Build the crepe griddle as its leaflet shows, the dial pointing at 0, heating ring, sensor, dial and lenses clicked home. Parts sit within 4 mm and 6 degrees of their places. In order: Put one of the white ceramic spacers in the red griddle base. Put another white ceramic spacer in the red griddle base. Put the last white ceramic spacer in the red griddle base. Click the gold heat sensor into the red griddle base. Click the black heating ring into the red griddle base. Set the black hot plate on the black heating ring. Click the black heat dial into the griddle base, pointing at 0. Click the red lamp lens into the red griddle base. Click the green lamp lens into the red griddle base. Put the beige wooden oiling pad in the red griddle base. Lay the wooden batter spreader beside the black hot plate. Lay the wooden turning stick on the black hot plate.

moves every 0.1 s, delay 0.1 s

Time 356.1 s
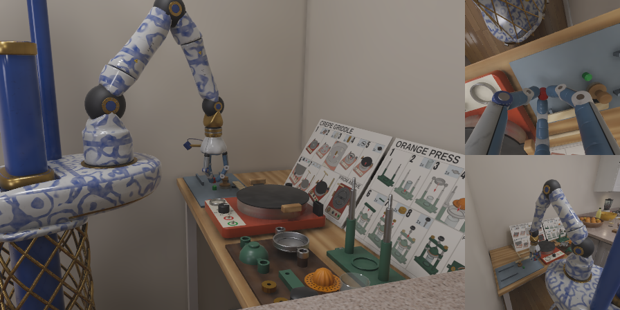C513 R487594576500600501561499579012t500487646i513507646m489506646e455459558

R512497443499521500500
R512497443499521500500
R512497443500521500500
R512497443500521500500
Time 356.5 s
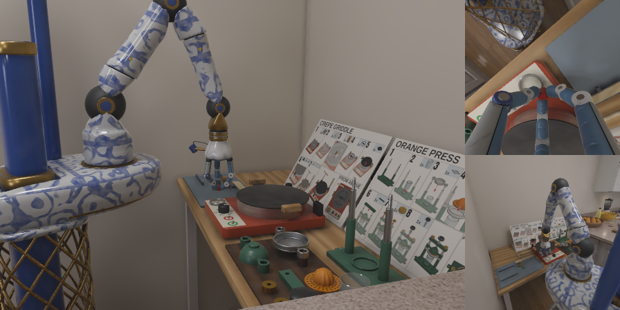C513 R491593554500600500581500559012t500487646i513507646m489506646e457458548

R512498443499521500500
R511502446499522500500
R509508451499521500500
R507513466499518500500
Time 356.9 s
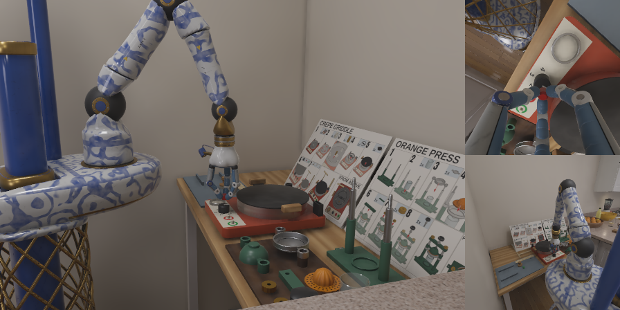C513 R497593526500600501597500525012t500487646i513507646m489506646e461460533

R504515482499513500500
R501510493
hold
hold
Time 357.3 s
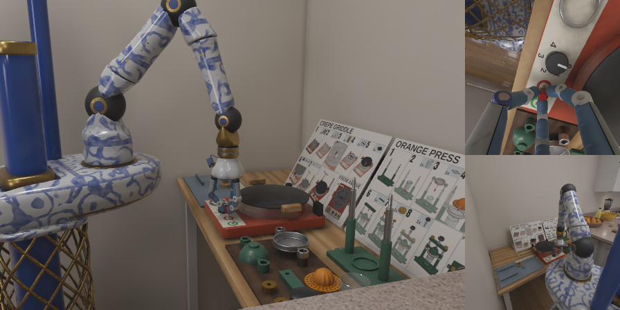C513 R498598518500600500600500510012t500487646i513507646m489506646e465463530

hold
R501501501
R502503501
R501505501
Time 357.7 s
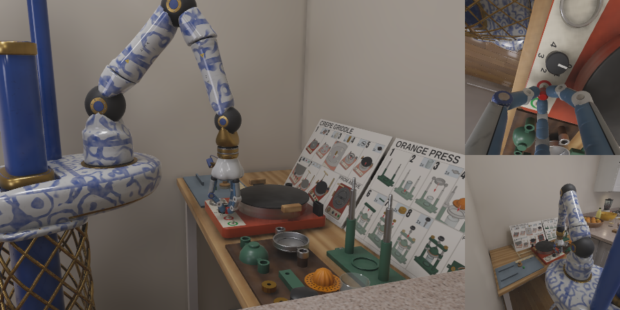C513 R498599518500600500599500510012t500487646i513507646m489506646e465463531

R500506501
R500505500
R500503500
hold
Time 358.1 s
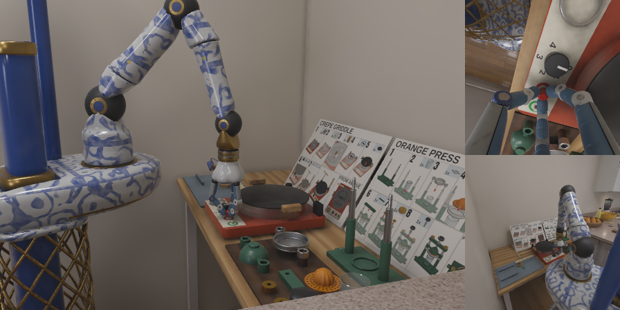C513 R499601519500600500599500510012t500487646i513507646m489506646e467465530

hold
R500500500
hold
Rt500507497i490494495m509495495
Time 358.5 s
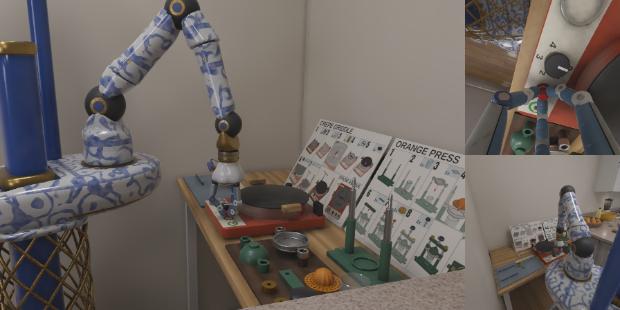C513 R499601519500600500599500510012t500487646i513507646m489506646e467465530

R500501500t500502499i497498499m503498499
Rt500499500i501500500m499500500
R500501500t500499500i501501500m499501500
Rt500498500i501501500m499501500
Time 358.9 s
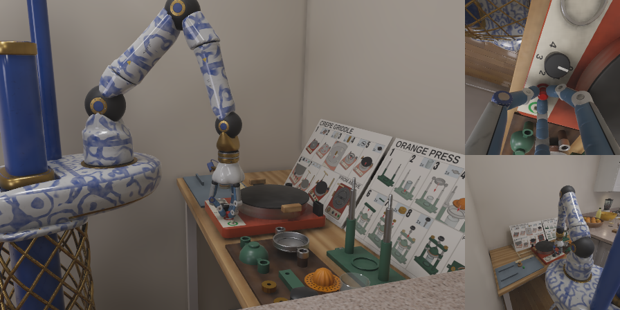C513 R499602519500600500599500510014t500485646i514508647m487507647e468465530

Rt500498500i502501500m498501500
Rt500497500i503502500m497502500
R500499500
R500497500t500498500i501501500m497502500
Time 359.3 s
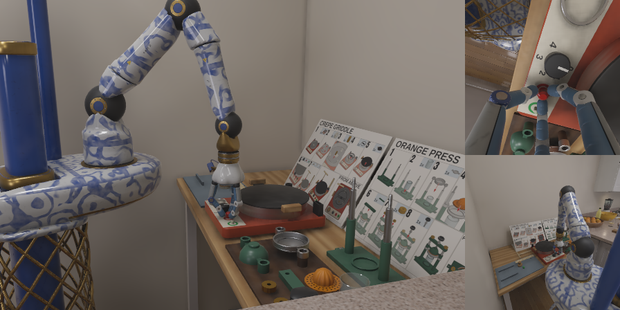C513 R499602519500600500599500510018t500483646i516509647m486508646e468465530

R500493501t500498500
R501490501500501500500
R501493501
Ri501500500
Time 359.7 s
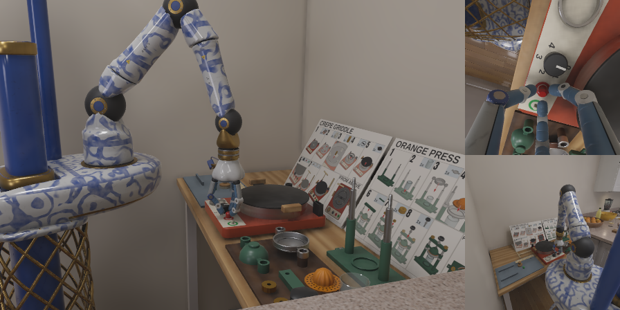C513 R499599519500600500600500510023t500480646i517510647m483510646e466463531

R500499500
hold
R500500500t500502500i498499500m502499500
Rt500504500i496498500m504498500
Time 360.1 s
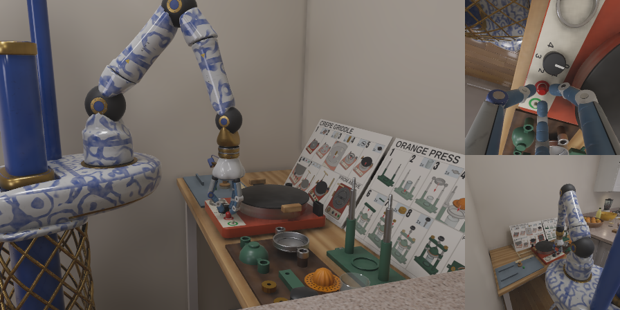C513 R499598519500600500600500509024t500480646i518510647m483510646e465463531

R500501500t500504500
R500502500t500504500i496498500m504498500
R500502500t500504500i496497500m504498500
R500502500t500504500i496497500m504498500
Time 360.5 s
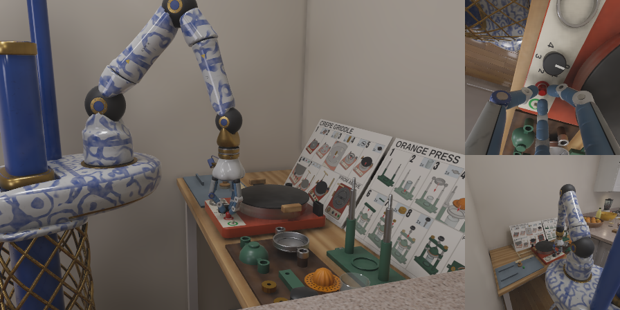C513 R499599519500600500600500509016t500484646i514508647m486508647e466463531

R500503500t500501500i498499499m502499499
R500506500t500506497i491495495m509495495
R500509500t500502500i497499499m503498499
R500508500t500505498i494497497m506496497
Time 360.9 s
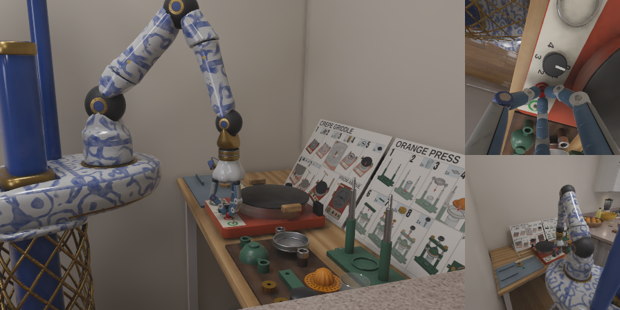C513 R499601519500600500600500509007t500488645i510505645m490506645e467465531

Ri494497498m505496498
Rm506496497
hold
R500505500t500503499i495497498m505497498
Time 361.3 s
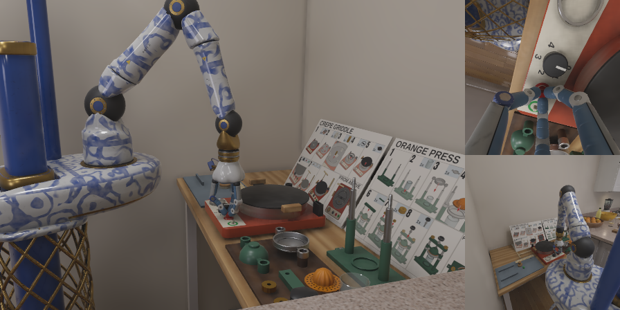C513 R499601519500600500600500509007t500488645i510506646m490506645e467465531

R500500500t500501500i498499500m502499500
R500495500t500499500i501500500m499500500
R500490500t500499500i501501500m499501500
R499485502500499500500t500498500i503502500m498501500
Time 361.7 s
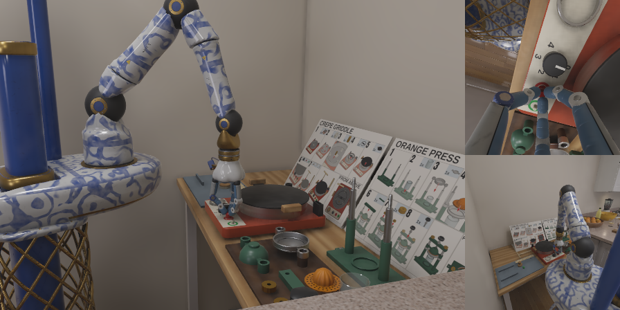C513 R499600519500600500600500509007t500488646i510505646m490506646e466464531

R497483515500497500500t500492500i508505500m492504500
R495484531500495500500t500488501i511506501m489506501
R493491545500494500500t500489501i510506501m490506501
R491499554500494500500m493504501
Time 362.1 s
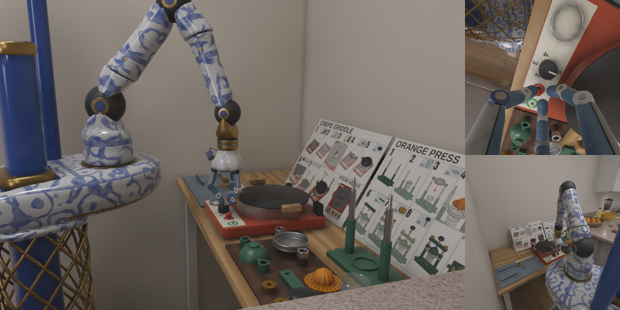C513 R497593529500600500599500515025t500479646i518510646m483510646e459458539

R490503557500494500500
R491504558500494500500
R490505558501494501500
R490505558501494500500
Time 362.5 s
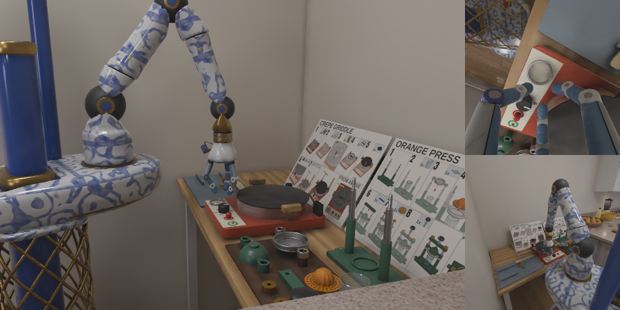C513 R493594554500600499597500524035t500474647i522513647m478513647e457459554

R490505557501494500500
R490505558501494500500
R491505558500494500500
R490505558500494500500
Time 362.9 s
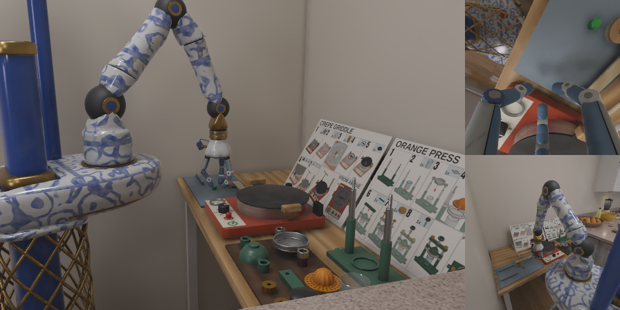C513 R489596580500600499595500532036t500474647i522513647m478513647e453463569

R490508556501494500500
R491510552501494500500
R494513539501495500500
R496514523501496500500
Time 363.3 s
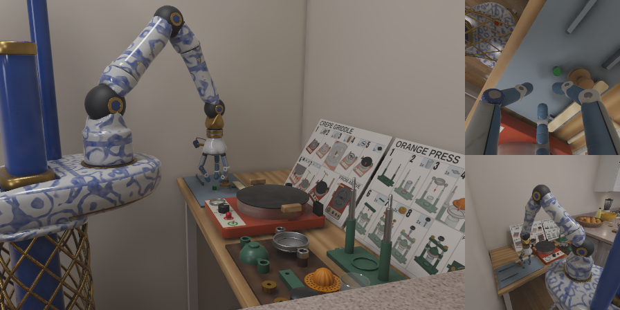C513 R485599601500600499592501540036t500474647i522513647m478513647e450467579

R498509510
hold
hold
hold
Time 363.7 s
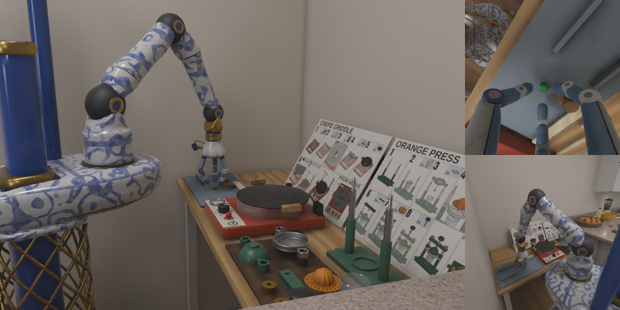C513 R484603608500600499590501543036t500474647i522513647m478513647e451471583

hold
hold
R502511500t500506500i495497500m505497500
R503520501t500512500i490494500m510494500
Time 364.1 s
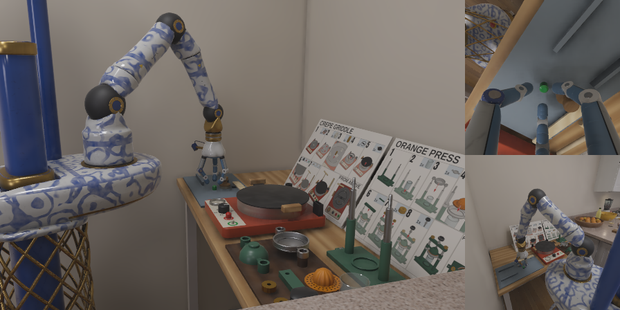C513 R484603608500600500590500543036t500474647i522513647m478513647e451471583

R502515501t500513500i489494500m510494500
R500505500t500506499i494497499m506497499
Rt500505498i493496497m506496497
Rt500508496i489493494m511494494
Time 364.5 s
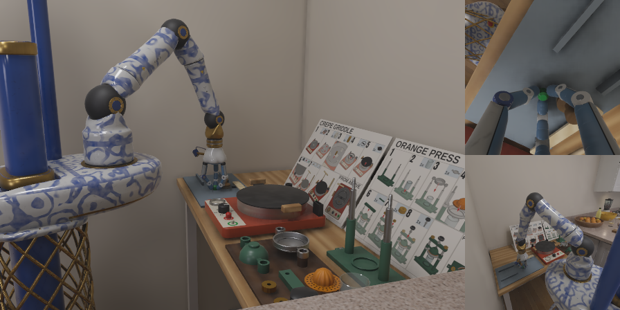C513 R485609608500600500590500543015t500486647i514508647m486508647e454475585

R500499500t500511495i486491492m514492492
R500497500
R500489500m513493493
R500481498
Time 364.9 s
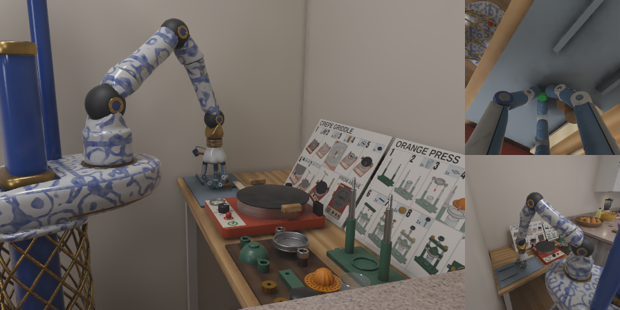C513 R485608608500600500590500543012t500487646i512507646m488507646e453474585

R502478486500502500500
R505479471500504500500
R508485456500505500500
R509490446500505500500
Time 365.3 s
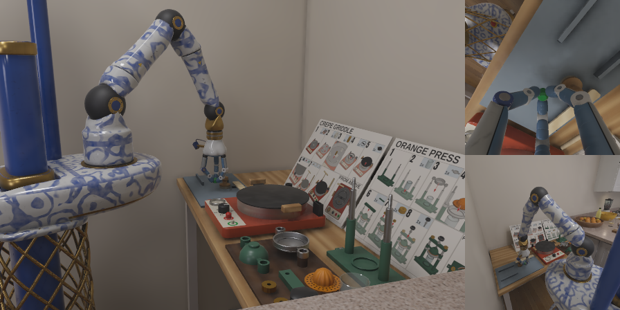C513 R487599599500600500592500540012t500487646i512507646m488507646e452466575

R509493443499505500500
R509495443499506500500
R510495443500506501500
R510495442500505501500e508493470
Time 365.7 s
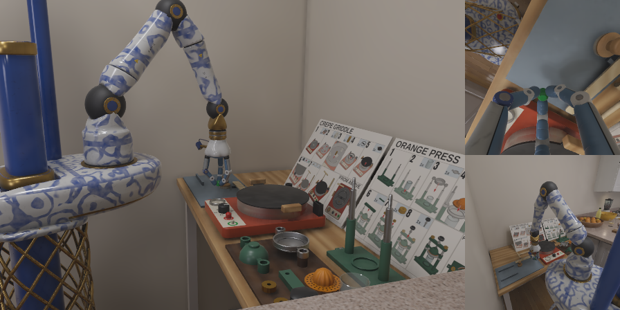C513 R490597577501600500595499533012t500487646i512507646m488507646e455462564

R509495442499505500500e506495472
R509495443499505500500
R510495443499505500500
R510495443499506500500
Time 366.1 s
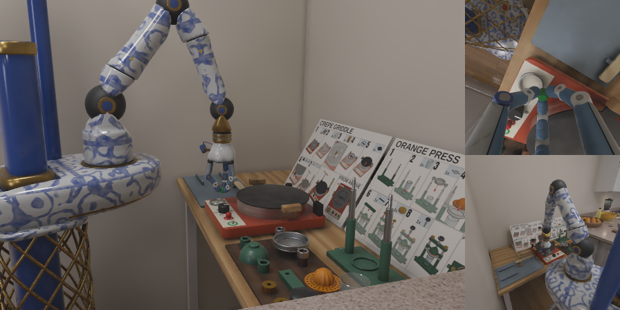C513 R494594551500600501597500525012t500487646i513507646m488507646e458459549

R509495443499506500500
R509496443500505500500
R509501445500505500500
R509506449499505500500
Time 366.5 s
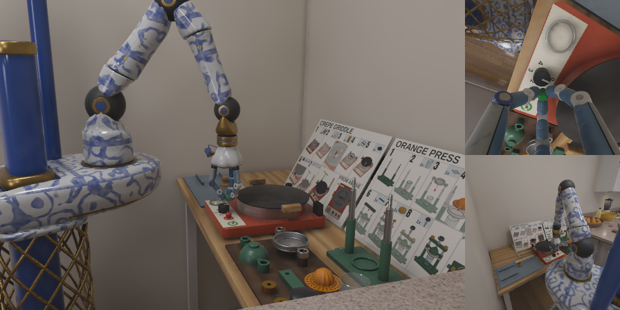C513 R498592526500600501599500517012t500487646i513507646m488507646e460459535

R506513464499505500500
R503517481499504500500
R501511493
hold
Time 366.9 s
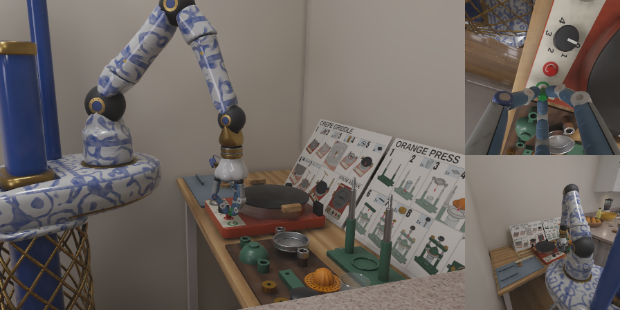C513 R501597509500600500599500510012t500487646i513507646m488507646e466464525

R500500500
hold
hold
R501502500i487493492m512492493
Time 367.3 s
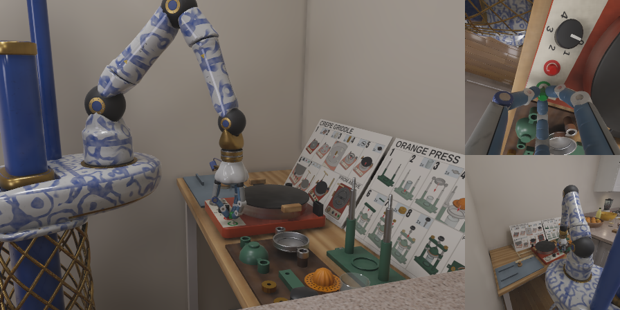C513 R501598509500600500600500510012t500487646i513507646m488507646e466464525

R501504499
R501506499
R500506500
R500505500
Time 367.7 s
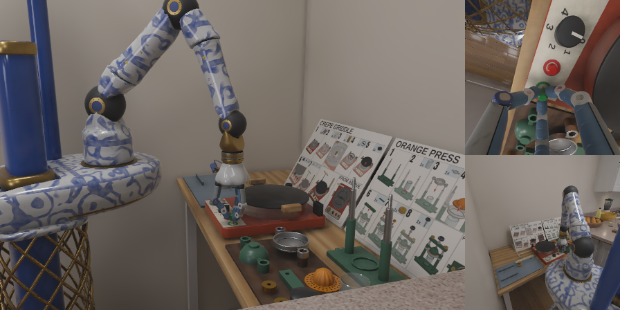C513 R501600509500600500600500510012t500487646i512507646m487506646e468466525

R500503500
R500502500
hold
hold
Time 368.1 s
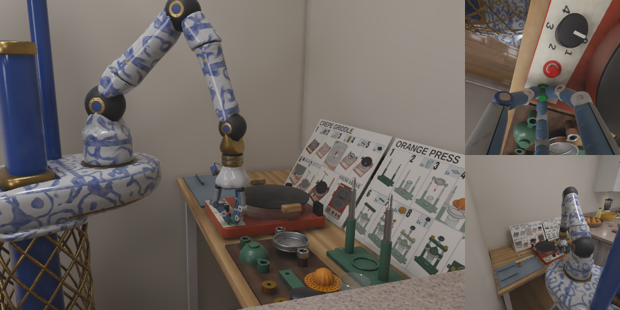C513 R501602509500600500600500510012t500487646i512507646m487506646e469467524

Rt500510495i488492493m513494494
Rt500508496i491494495m510495495
Rt500503499i497498499m503498499
R500501500t500499500i500501500m499500500
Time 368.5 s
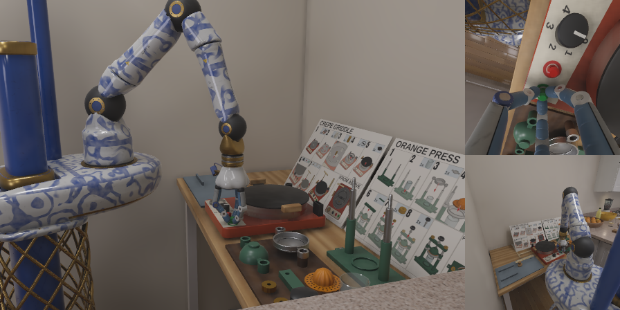C513 R501602509500600500600500510012t500487646i512507646m487507646e469467524

Rt500498500i501501500
R500501500i501501499m498501499
Rt500498499i502501499m498501499
Rt500496500i503502500m496502500
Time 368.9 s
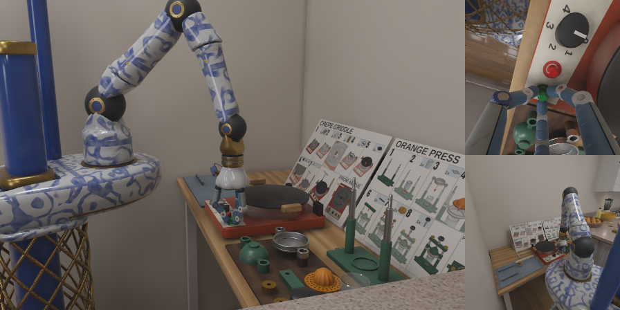C513 R501602509500600500600500510016t500485646i514508646m486508646e469467524

R500498500t500497500m498501500
R500496500t500497500
R500492500t500498500m499501500
R501490500i501500500
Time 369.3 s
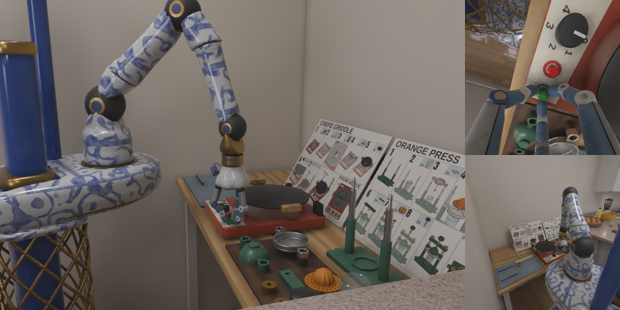C513 R501602509500600500600500510022t500481646i516510646m483509646e468466524

R501493500m499501501
hold
hold
Rt500502500i498499500m502499500
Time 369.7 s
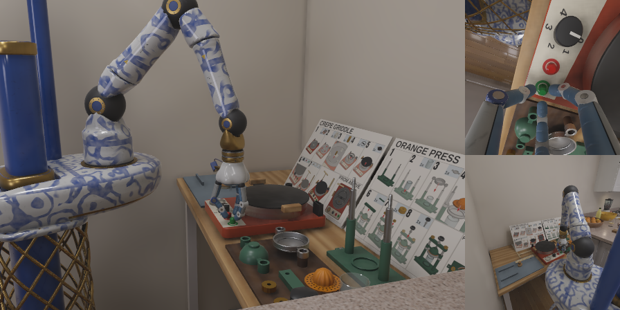C513 R502599509500600500600500510024t500480646i517510646m482510647e467465525

R500501500t500507501i494496501m505498500
Rt500509501m505498500
R500502500t500505500m505498500
R500502501t500504500i496498500m505497500
